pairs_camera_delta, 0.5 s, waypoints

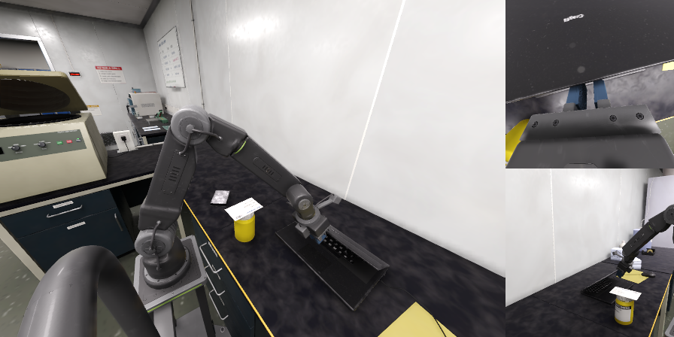R 210 217 548, 45 74 49, 49 26 -84, 15. Camera 567, 0 -90 -44

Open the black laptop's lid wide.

position x=+65 y=-83 z=+7 rotation rx=+2.1 ry=+0.6 rz=-2.1
